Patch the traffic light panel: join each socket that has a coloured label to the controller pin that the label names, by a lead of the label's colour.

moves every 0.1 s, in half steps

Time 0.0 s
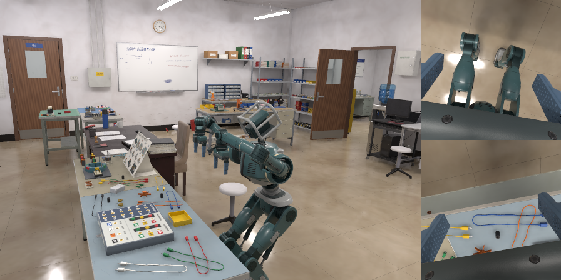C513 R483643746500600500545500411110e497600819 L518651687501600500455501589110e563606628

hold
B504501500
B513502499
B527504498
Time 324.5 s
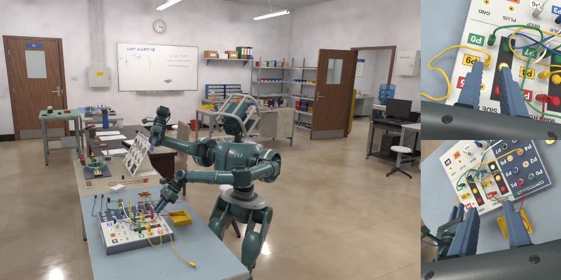C513 R421613661475590464482532593030e416614733 L437673603442576472456499590021e537622588

L507430504499502499500
L504450504
L501468501500500500500
L500488500
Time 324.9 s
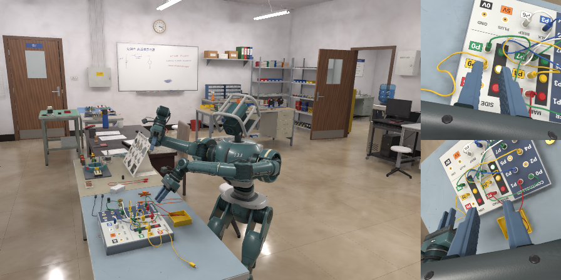C513 R421613661475590464482532593030e416614733 L438662604442577472457500590021e538615588

hold
L500500500
hold
B501501500
B504507502
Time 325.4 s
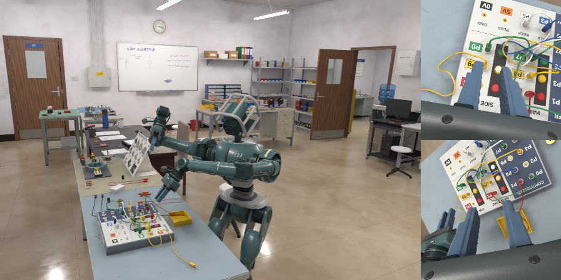C513 R421613660475590464482532593030e416614733 L438661603442577472457500590021e539615588

B507516504
B510523506
B511525506
B510521505
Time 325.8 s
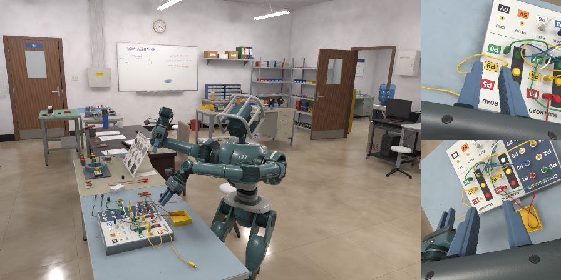C513 R427613649476590464480532593030e420614723 L445661592442576471455500589021e545615580

B506512502
hold
hold
hold
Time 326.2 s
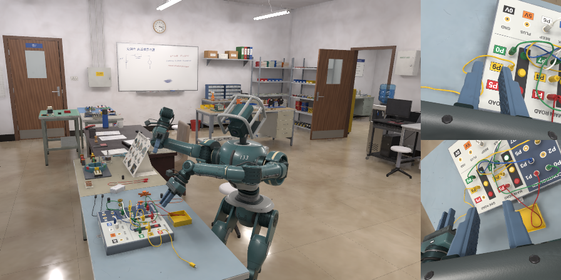C513 R427613648476590464480532593030e422614719 L446661591442577471455500589021e547615577

hold
hold
hold
R508512486500496500500 L518500492501500501509
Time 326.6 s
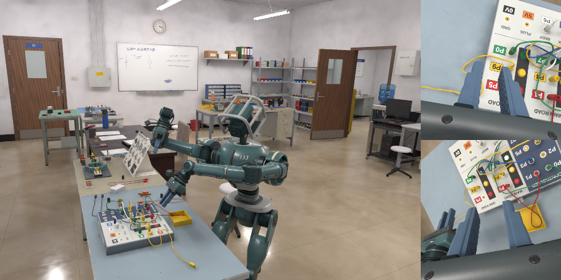C513 R428613647476590464480532593030e422614720 L446661591442577471455500589021e547615577

R519526465501490499500e500494492 L542498481
R530542444504478498500e498494479 L570496469507498504500
R540550431506464497500e493502466 L588496461513496507500
R542556425505454494500 L600496457517494511500
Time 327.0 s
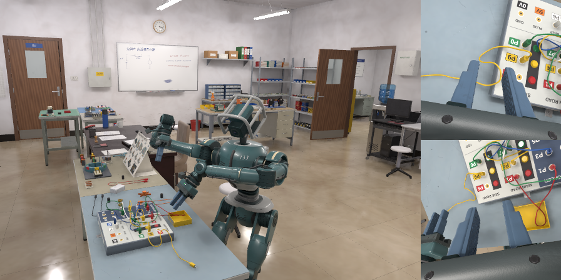C513 R435623635485592463462529588030e421614715 L462660584440576475453492588030e561616569

R541554426503450494500 L602496455519494512500
R539550432501448493500 L600496457522492515500
R537548434500446494500 L599496458523490519500
R536546435497446494500 L597498457525486520500
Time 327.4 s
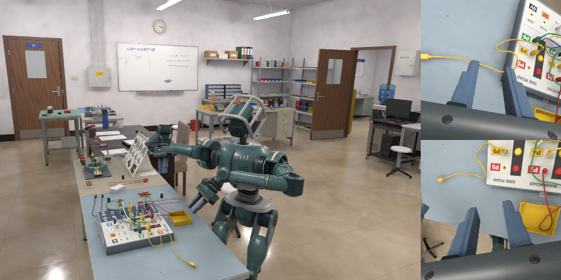C513 R443634620504592462432531567030e420617705 L484659575432571482450472582030e589621562

R536546438494448495500 L596498458528482520500
R535544439491448495500 L592496460532478521500
R535544439488448495500 L588496461535474521500
R532544439486450495500 L588496461536470517500
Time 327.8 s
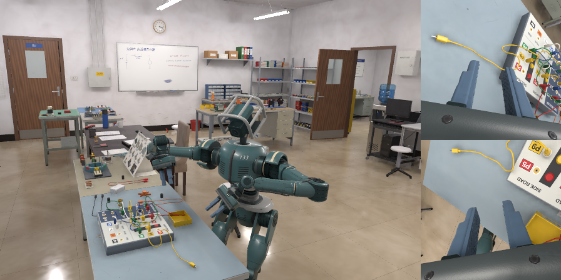C513 R451644606523589461414537535030e419623696 L504659567424563485443446563030e617628566

R532544439486452495500 L588496461536466517500
R533542438483452495500 L589496460533464514500
R534544436479454497500 L595496457530464512500
R534544436477456498500 L600496457524470512500
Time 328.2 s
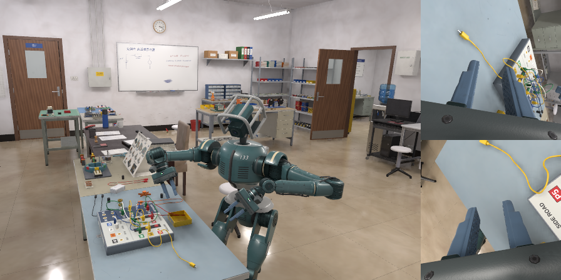C513 R458653593539583461409542498030e421631685 L523658558422559479438429532030e638630578

R536546438476458499500 L603496457519474512500
R536546435472460501500 L604496455513480515500
R536548432470462503500 L602496455506482520500
R536550432472464504500 L602496455502478521500
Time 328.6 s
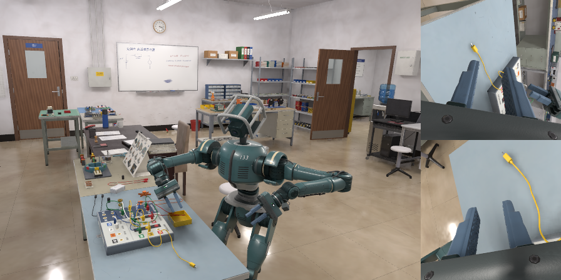C513 R466664579551576459415538464030e425640675 L546656549419550471444419516030e656628597

R539552432470466505500 L602496455501472523500
R538554429469470507500 L600496457498464523500e543506589
R540556428468472508500 L596496458496460519500e534510581
R540558428469474510500 L581496466499462513500
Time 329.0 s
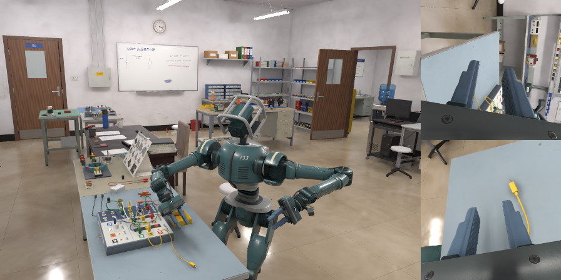C513 R475675564557569455425523438030e433649663 L566655540422538449454411504030e665628616

R540562428471478511500 L568496471500466508500
R537576434472480512500 L559498475499470504500
R533582441475484512500 L557496477500470503500
R525584458482488511500 L568496471501466501500
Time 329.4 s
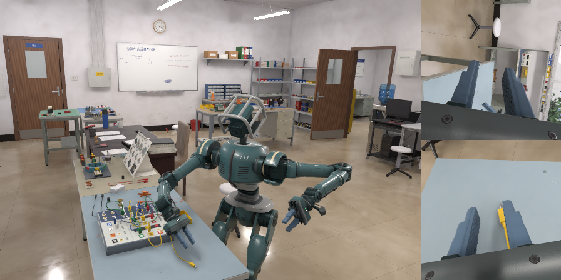C513 R483692551559565451434504425030e444656653 L580655535435536433457410493030e667626624

R519578474488492508500 L579496464501464501500
R512560484 L577496467501472501500
R508540491 L566498473501484499500
R503520497 L545498481501494499500
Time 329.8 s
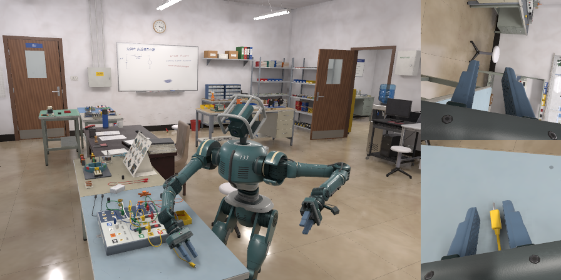C513 R485703548559564451436500423030e451662650 L595654529448536423459410485030e668628631

L525498488e502486507
L511500494
hold
hold
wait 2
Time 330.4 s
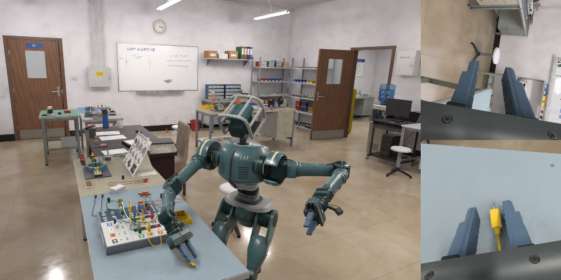C513 R485704548559564450435500424030e451662650 L597654528448536423459410485030e668626631

hold
L499500501
hold
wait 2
R499512499500504500500
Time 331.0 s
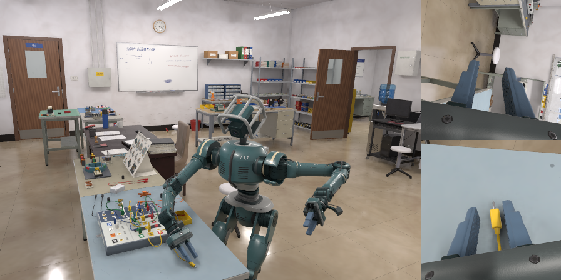C513 R485704548559564450435500424030e451662650 L597654528448536423459410485030e668626631

R497522497500508500500
R497526497
R499520499500502500500
R500516500
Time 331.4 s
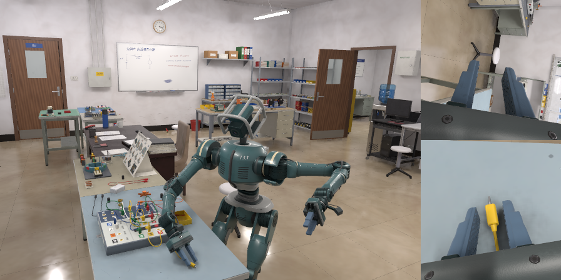C513 R485708547557564448433500426030e452664650 L597654528448536423459410485030e668626631

R500514500
R500508500
hold
hold
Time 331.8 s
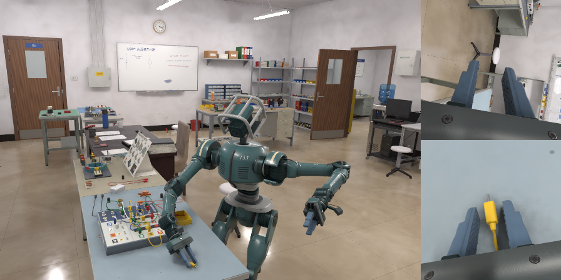C513 R485710547557564448433500426030e453665650 L597654528448536423459410485030e668626631

R500502500501500501470
hold
R500502500500500500500
hold
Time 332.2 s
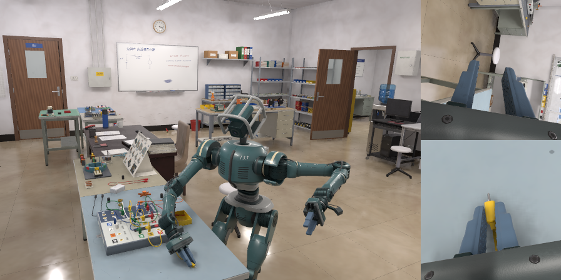C513 R485710547557564448433500426012e453665650 L597654528448536423459410485030e668626631

hold
hold
R500492500
R500470500
R497440503504504498500
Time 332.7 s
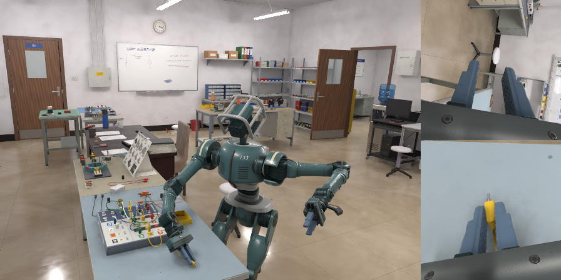C513 R484706548556565448432500426012e452664651 L597654528448536423459410485030e668626631

R490416507510510493500
R485406513515518490500
R479406519521524486500
R475410521523528484500
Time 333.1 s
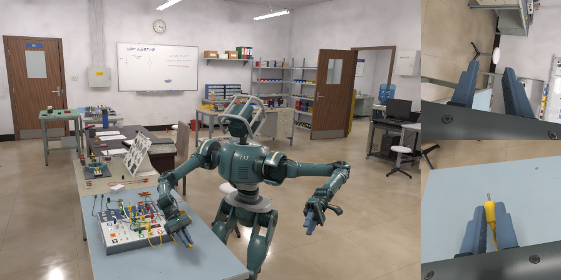C513 R481686551554566448423514438012e443655653 L597654528448536423459410485030e668626631

R474414522523530481500
R471418525525532479500
R468424525528532479500
R464428530529534478500
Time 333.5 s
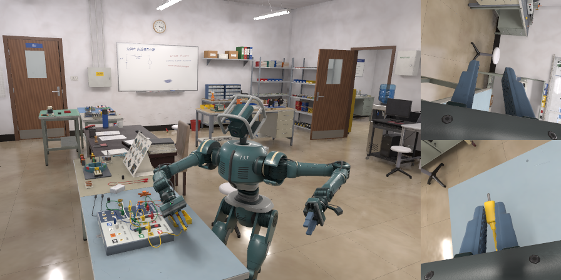C513 R474669556551568448414536463012e437646657 L597654528448536423459410485030e668626631

R460434534529538478500
R453446539527540476500
R446456543527540476500
R444468546527540476500
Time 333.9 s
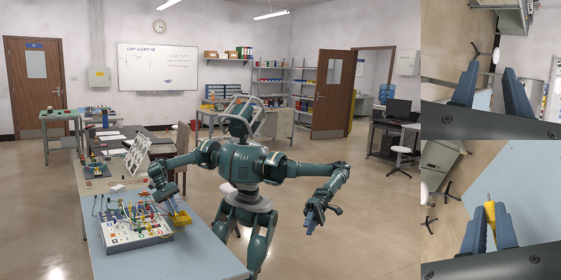C513 R464658564548571448416555498012e430639664 L597654528448536423459410485030e668626631

R441476549529540475500
R438486549527542474500
R438494549527544474500
R438502549527544474500
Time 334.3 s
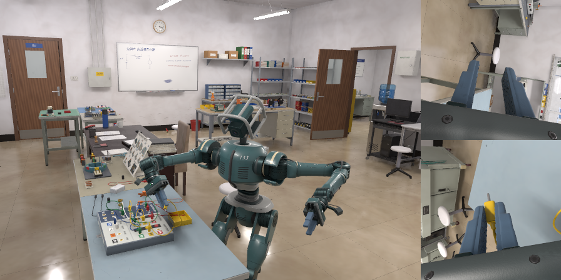C513 R450655575545572447434566535012e425636675 L597654528448536423459410485030e668626631

R441506549526544475500
R438510549526546475500
R440512550526544472500
R438514549526546472500
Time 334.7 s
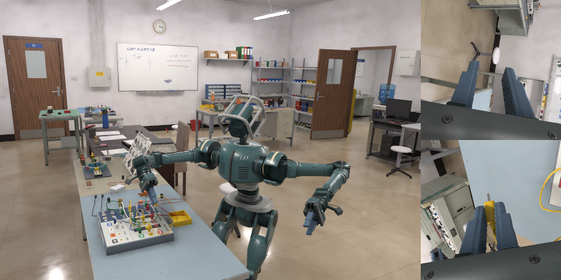C513 R437657586541574447464567565012e421636686 L597654528448536423459410485030e668626631

R438514549524546474500
R440512550523546472500
R438512552523546472500
R435512552522546474500
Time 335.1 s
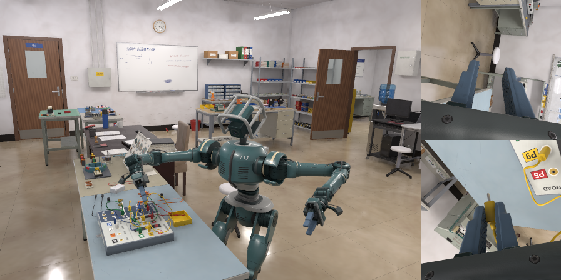C513 R424660596537575446503557582012e419636696 L597654528448536423459410485030e668626631

R434514551520546472500
R435514552520546472500
R433514555520546472500
R430512555520546472500
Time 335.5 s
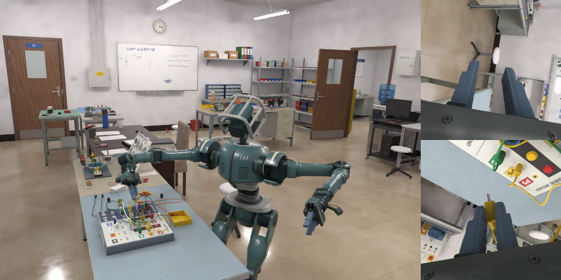C513 R409663608534576445542540581012e419635705 L597654528448536423459410485030e668626631

R429514556517546472500
R426516559517546472500
R422518564516544474500
R420518565513542474500
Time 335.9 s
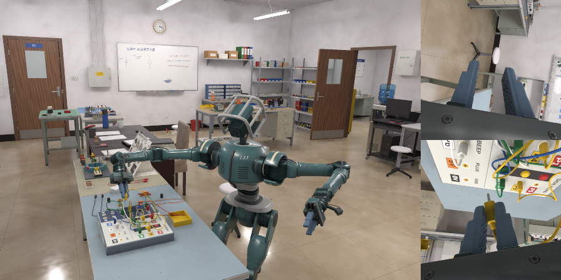C513 R393666621531577443573519565012e419635712 L597654528448536423459410485030e668626631

R416520567513540474500
R420534562512536478500
R427556558511532483500
R445574545507522487500
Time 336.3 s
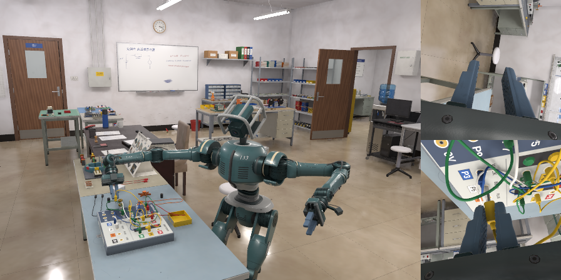C513 R377675634528577442589502545012e420636714 L597654528448536423459410485030e668626631

R468582522503510494500
R488576508
R497556503
R499532501500500500500
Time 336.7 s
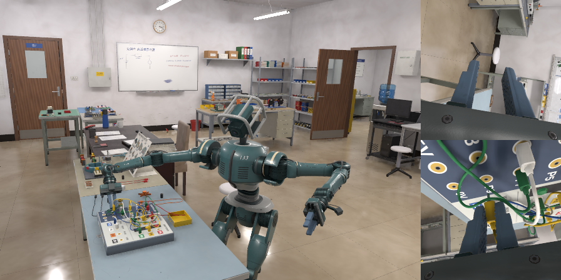C513 R374688636528576442590500543012e420641711 L597654528448536423459410485030e668626631

R500514500
hold
hold
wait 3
R500498500
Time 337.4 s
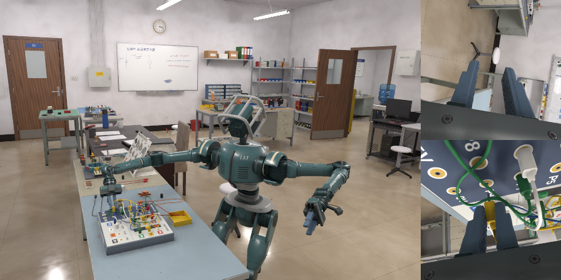C513 R374690636528576442590500543012e420642711 L597654528448536423459410485030e668626631

hold
hold
hold
R499444501e499470510
R500392503e496452513
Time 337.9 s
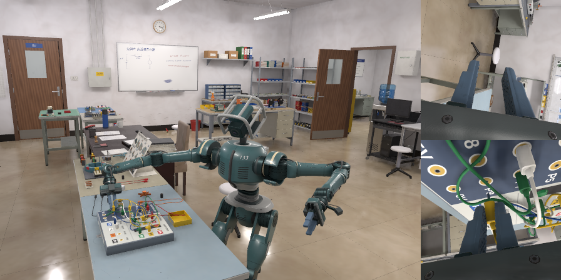C513 R374686636528576442590500543012e420639712 L596654528448536423459410485030e668626631

R503392511e498462514
R504430520
R501466531
R504492537
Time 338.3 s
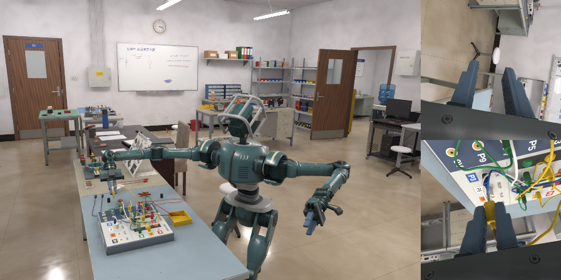C513 R374669640528576442590500543012e420633716 L597654528448536423459410485030e668626631

R503532530
R501570517
R500602506
R500612503
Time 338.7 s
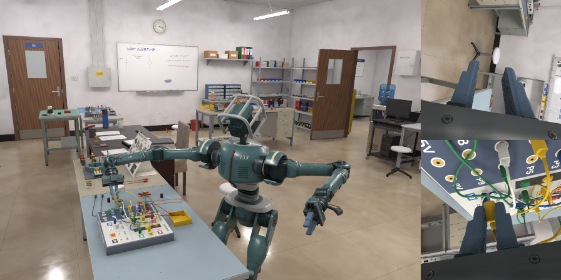C513 R374682644528576442590500543012e421637719 L597654528448536423459410485030e668626631

R500582500
R498540496
R499512486
R498502476
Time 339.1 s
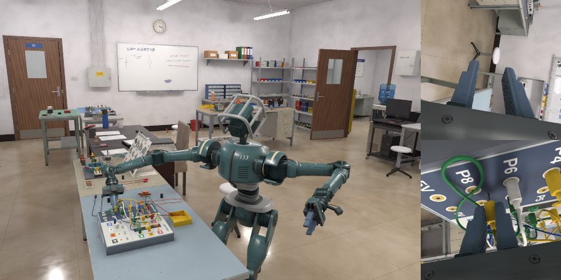C513 R374694643528576442590500543012e421641717 L597654528448536423459410485030e668626631

R497498470
R499500469
R498500476
R498500482
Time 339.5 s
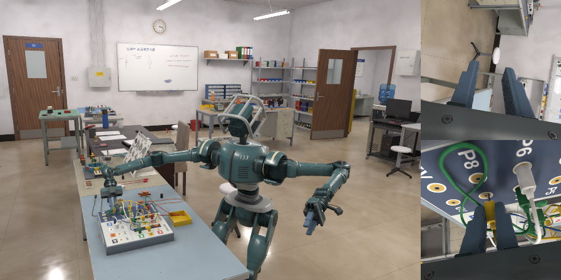C513 R374694637528576442590500543012e420642711 L597654528448536423459410485030e668626631

R498500490
hold
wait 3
R500500500
R500502500
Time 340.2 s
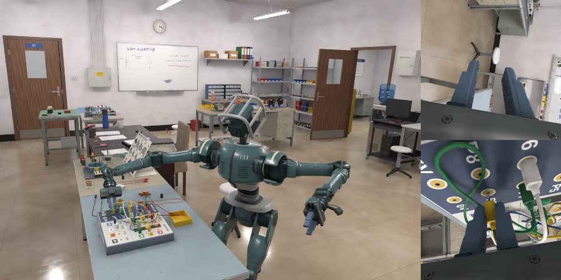C513 R374694636528576442590500543012e420642710 L597654528448536423459410485030e668626631

R500506500
R500512500
R500512500
R500508500
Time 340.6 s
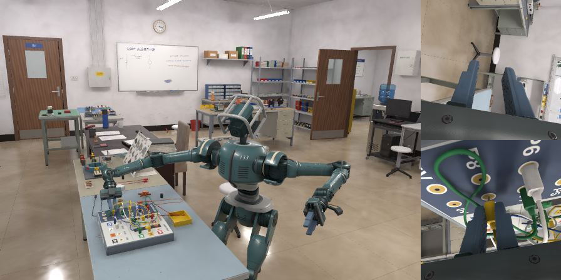C513 R374695636528576442590500543012e420643710 L597654528448536423459410485030e668626631

hold
hold
hold
R500510500
R500516500
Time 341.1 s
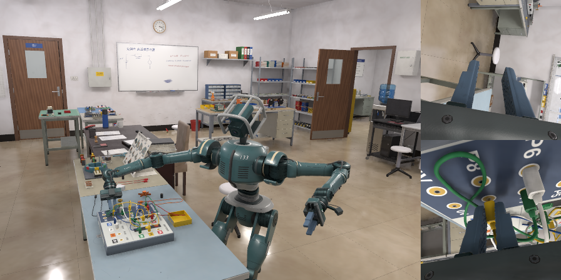C513 R374696636528576441590500543012e420643710 L597654528448536423459410485030e668626631

R501518501
R501522501
R501526501
R501528501
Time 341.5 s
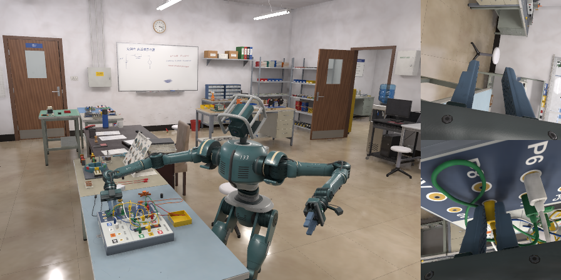C513 R374697636528575440590501543012e420644710 L597654528448536423459410485030e668626631

R501526501
hold
hold
R501516501
R500508500
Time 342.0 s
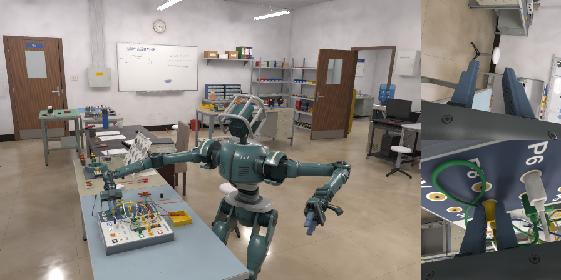C513 R374697636528576441590501543012e420644710 L597654528448536423459410485030e668626631

R500502500
R500496500
hold
hold
hold
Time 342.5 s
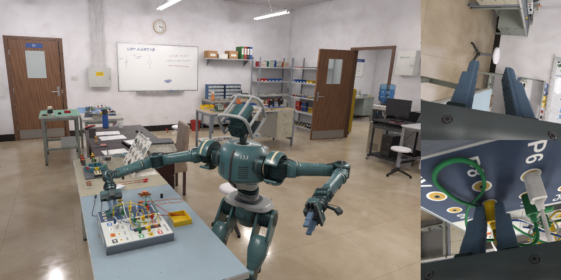C513 R374697636528577442590500543012e420643710 L596654528448536423459410485030e668626631

R500496500500500500510
R500496500500500500509
hold
hold
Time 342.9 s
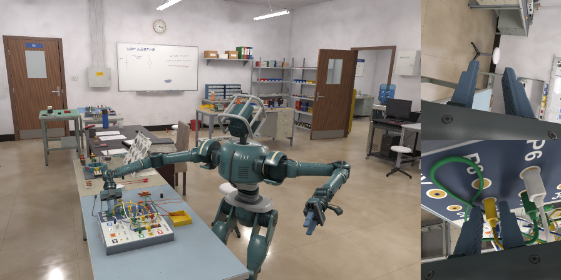C513 R374697636528577442590500543021e420643710 L597654528448536423459410485030e668626631

R497494506
R494478516
R488454524
R487430529500498500500
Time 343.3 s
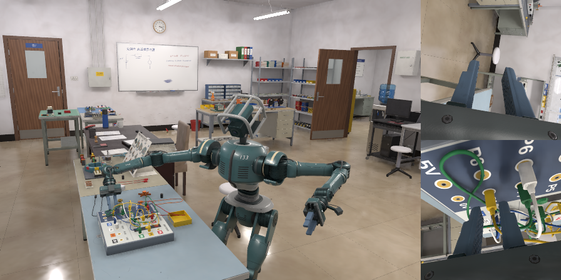C513 R372690640528577442590500543021e420641711 L597654528448536423459410485030e668626631

R488412527
R491404522
R494406516
R495418512500502500500
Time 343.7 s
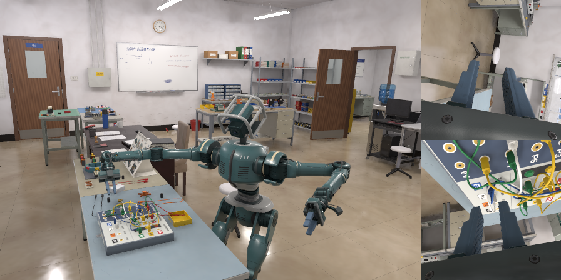C513 R370670644528577442590500544021e419634714 L597654528448536423459410485030e668626631

R496436507
R497456503
R499474501
hold
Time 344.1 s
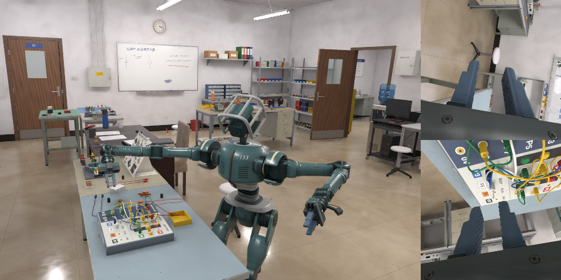C513 R370661645528577442590500543021e419631713 L597654528448536423459410485030e668626631

hold
hold
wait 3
R500502500
hold
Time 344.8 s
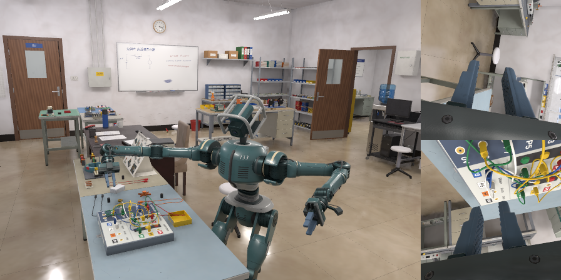C513 R370662645528577442590500543021e419631713 L597654528448536423459410485030e668626631

hold
hold
R511490500499498501509
R527478500500494503500
R544462503500486511500
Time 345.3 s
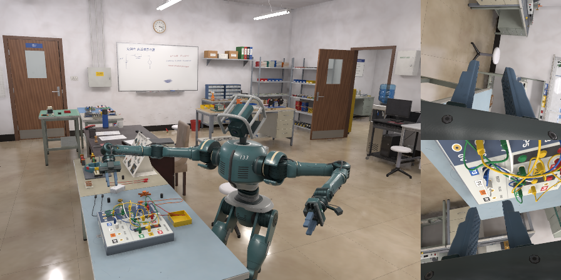C513 R372660645528577442589501545030e420630716 L597654528448536423459410485030e668626631

R558450502501476520500
R565446503500468527500
R564448505501464531500
R560450503501464534500
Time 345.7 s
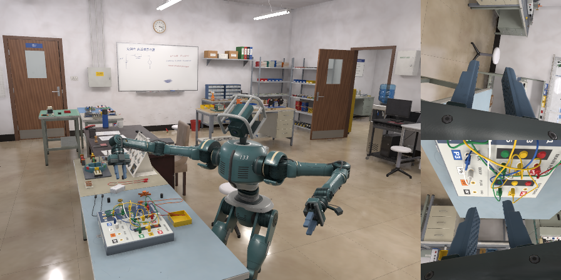C513 R385649645525582448576517563030e421628725 L597654528448536423459410485030e668626631

R558452502504464537500
R557454504506464538500
R555454502506466541500
R555454502507468542500
